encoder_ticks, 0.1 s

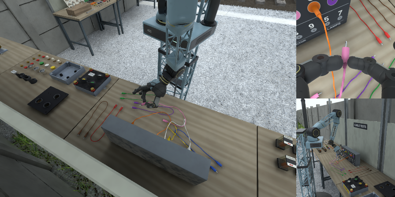R joints -39 58 7 142 54 -57 102, 457 173 192, 62 -24 -74, -29 -96 7, 6, tips 0 -16 158, 30 94 176, 0 13 161, -30 98 174. Torso joints 822. Camera 778 549 855, -43 -46 -78, -71 71 -3
1601,2702,2127,3668,2657,1396,3209,6,0,-16,158,30,94,176,0,13,161,-30,98,174,822

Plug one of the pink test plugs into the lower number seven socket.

1665,2722,2070,3681,2447,1354,3210,0,0,-2,149,30,95,176,0,-13,142,-30,95,176,822
